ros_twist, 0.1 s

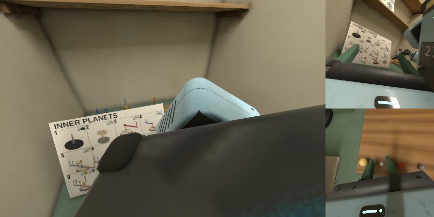R 50 -611 61, 43 -48 -77, -72 -70 3, 32. L 290 -2 180, 15 -94 29, -98 -10 18, 110. Base. Head -80 37. Camera 118 -86 552, 14 -79 -60, -98 -18 0

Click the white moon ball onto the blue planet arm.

right_twist: {linear: {x: 0.000, y: 0.000, z: 0.000}, angular: {x: 0.00, y: 0.00, z: 0.00}}
right_gripper: {position: 0.032}
left_twist: {linear: {x: 0.000, y: 0.000, z: 0.000}, angular: {x: 0.00, y: 0.00, z: 0.00}}
left_gripper: {position: 0.110}
cmd_vel: {linear: {x: 0.000, y: 0.000}, angular: {z: 0.00}}
head: {pan: 0.00, tilt: 0.00}
